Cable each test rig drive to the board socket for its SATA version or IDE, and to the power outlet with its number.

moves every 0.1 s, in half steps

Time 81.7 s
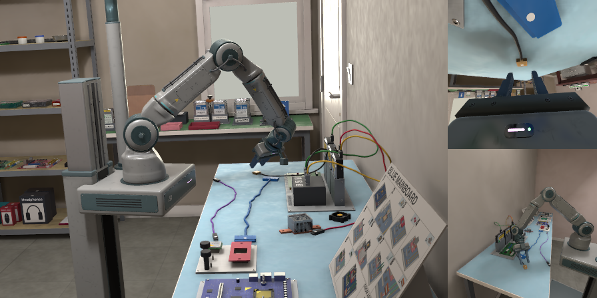C512 R522636779457568560419500442039e500526722

R498530498
R498526498
R500520500
R500514500
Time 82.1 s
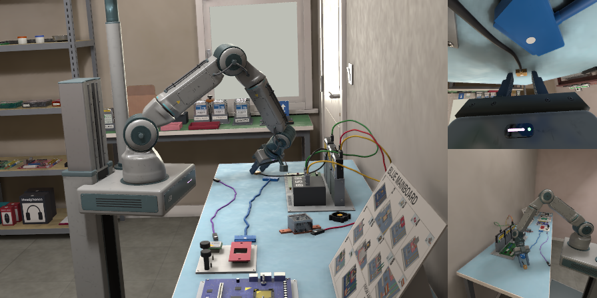C512 R522642779457568560419500442039e502529722

R500508500
hold
hold
R500504500498502498461
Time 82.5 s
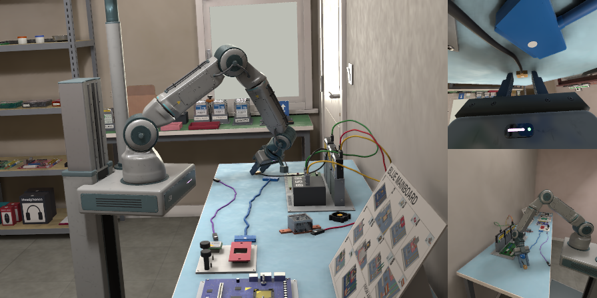C512 R522642779457568560419500442039e503530722

hold
R500504500500500498500
hold
R502504502500500500500
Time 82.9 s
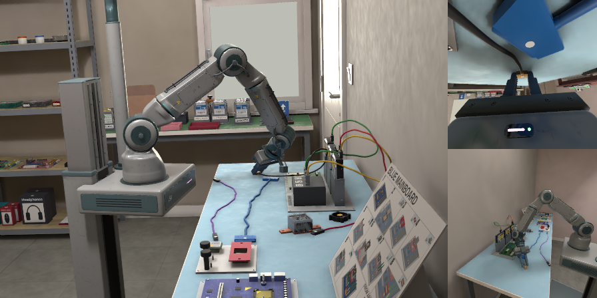C512 R522642779458568560418500442022e502530722

hold
hold
R504480500498500498500
R508456495494496496500
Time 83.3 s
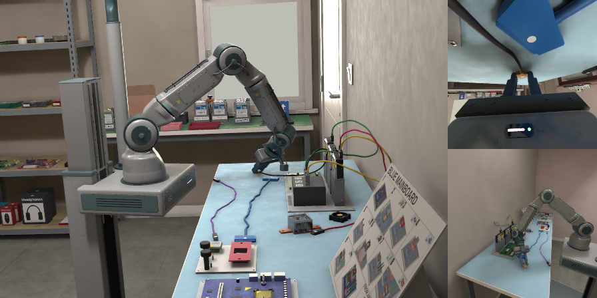C512 R523640779458569559419500442022e502529722

R518440479485490489500
R533438463476482480500
R550444448468476471500
R563448439463472467500
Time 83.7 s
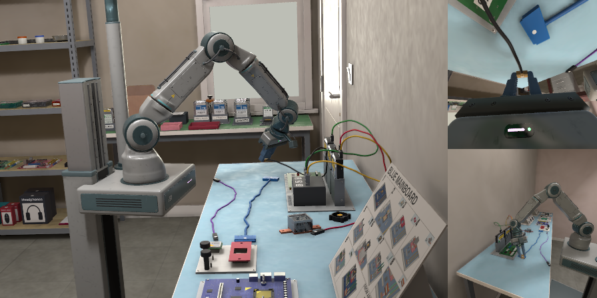C512 R531627770464585539428501431022e492518726

R570450434463472463500
R574452432463472459500
R576452430465472457500
R576452430467472457500
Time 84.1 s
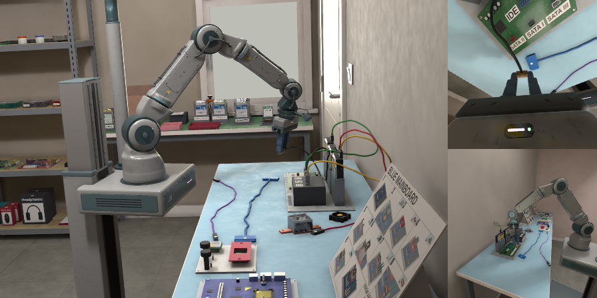C512 R547617755487599509444501417022e484512730

R578450430470472455500
R578450432474470452500
R576452430476470450500
R574452428478472450500
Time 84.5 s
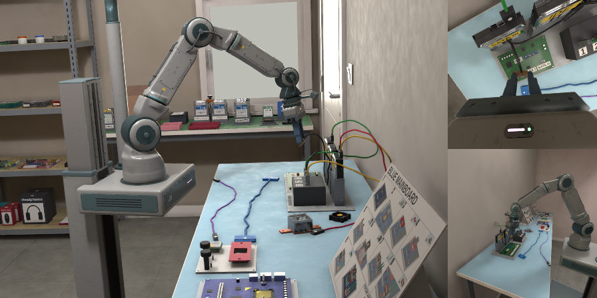C512 R564606740523597492464501407022e476506730

R574452426482472448500
R572454428486472449500
R564460433490474453500
R555470442491476459500
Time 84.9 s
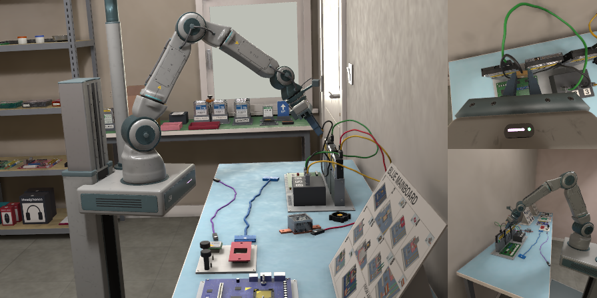C512 R579597726557582491483501401022e471502725

R548490456495480467500
R539506469498486478500
R525510484499494488500
R512508495500498496500
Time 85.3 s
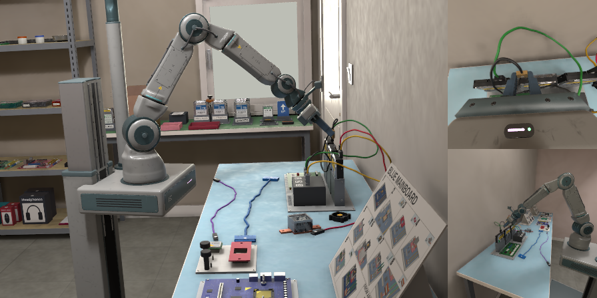C512 R586597720568573496492501400022e474503722

hold
hold
R500500500
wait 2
R500508500
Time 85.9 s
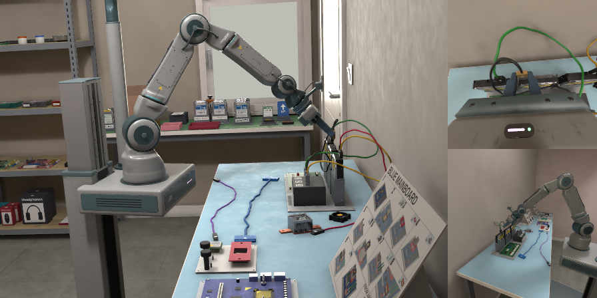C512 R586598720568573496492501400022e475503722

R500516500
R500518498
R500516498
R500512500
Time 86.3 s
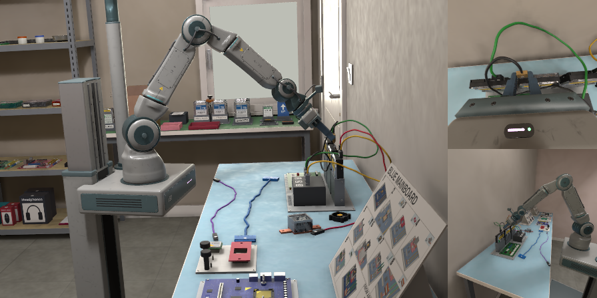C512 R586601720568573496492501400022e476505723

R500510500
R500510500
R500512498
R500516498
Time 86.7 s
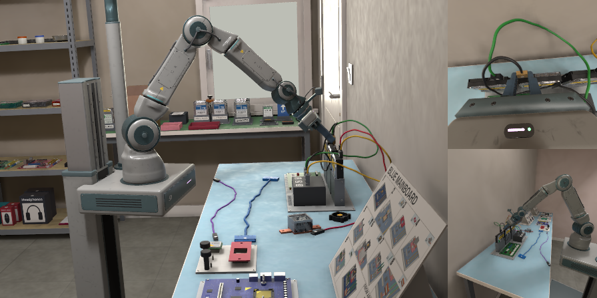C512 R586603720569573496493501400022e477505723

R498522500
R498528500
R498532500
hold
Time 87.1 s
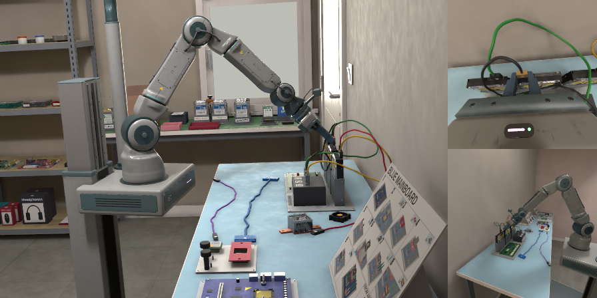C512 R586603720571571496492502400022e477506725

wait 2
R498526500499500508500
hold
R498524500
R500518500
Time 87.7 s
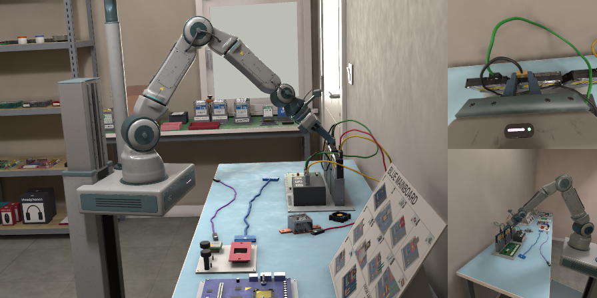C512 R586604720570571496493501400022e478506725

R500510500
R500504500
R500498500
R500496500
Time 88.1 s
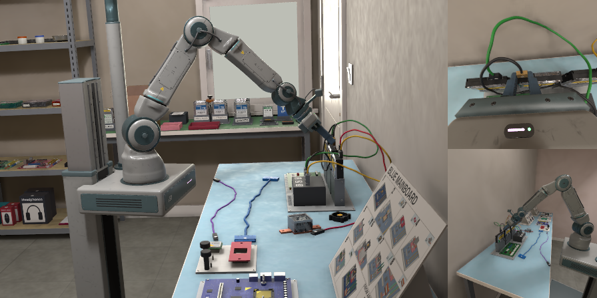C512 R586604720568573496492501400022e477506724

hold
hold
R500496500500500500510
R500496500500500500507
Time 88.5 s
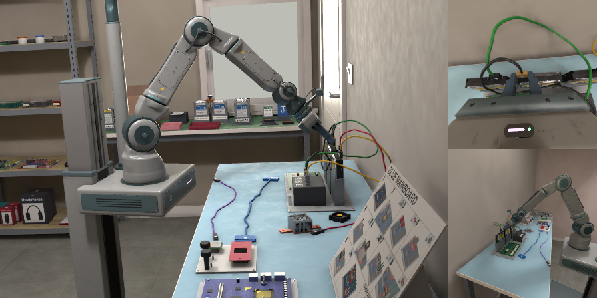C512 R587603720568573496493501400032e477506723

hold
hold
R494500500
R476490500500500502500
